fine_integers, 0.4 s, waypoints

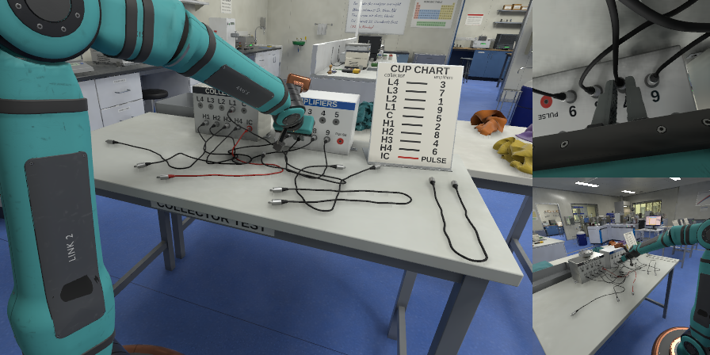R 772 -202 53, 79 -3 -61, 4 100 0, 13. Camera -182 -386 364, 86 26 -43, 30 -95 3
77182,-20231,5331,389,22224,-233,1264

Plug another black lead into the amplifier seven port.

78919,-20281,5472,467,22202,-281,0
